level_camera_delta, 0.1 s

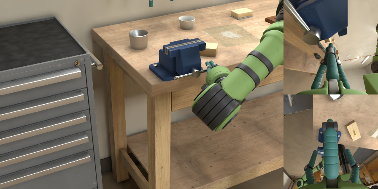R 42 446 1442, 0 100 0, 33 0 94, 102. L 218 609 1247, -13 0 99, -16 -99 -2, 2. Camera 1555, -1 50 87, 100 2 0

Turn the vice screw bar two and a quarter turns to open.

R500500500 L500537499499500499498
